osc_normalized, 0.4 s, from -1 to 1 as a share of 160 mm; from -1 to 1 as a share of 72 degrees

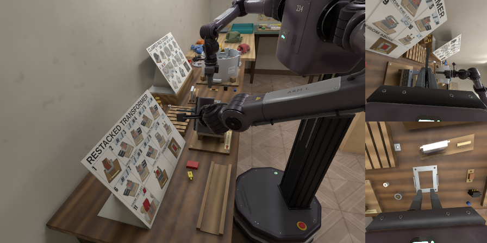R 381 -303 128, 0 0 -100, -27 -96 0, 21. L 491 137 228, 27 -87 -42, -13 -47 87, 6. Base. Camera 514 775 629, 3 -82 -57, -100 0 -6

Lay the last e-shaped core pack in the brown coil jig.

[0.000, 0.000, 0.000, 0.000, 0.000, 0.000, 0.62, -0.201, 0.120, -0.329, -0.215, 0.062, -0.001, 0.99, 0.000, 0.000, 0.000]
